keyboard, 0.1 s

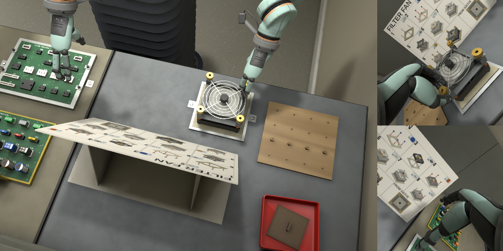R -263 689 459, 0 100 0, -25 0 -97, 81, tips 13 -10 103, 18 89 104, 3 90 105. L 155 835 482, 0 100 1, 35 -1 94, 22, tips 13 -22 105, 20 -56 106, 5 -56 105. Base. Camera 933, 0 92 39, 100 0 0

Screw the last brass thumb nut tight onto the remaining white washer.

L> q13
